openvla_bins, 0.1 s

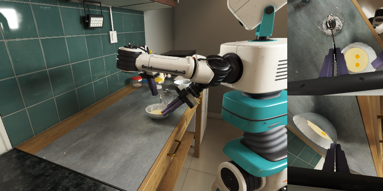R 108 91 924, -76 63 14, 41 64 -65, 5. L 65 -16 1046, 29 82 49, 63 22 -74, 8. Camera 456, -6 -94 -34

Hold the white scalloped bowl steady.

128 128 128 128 128 128 0 119 129 120 129 142 132 0
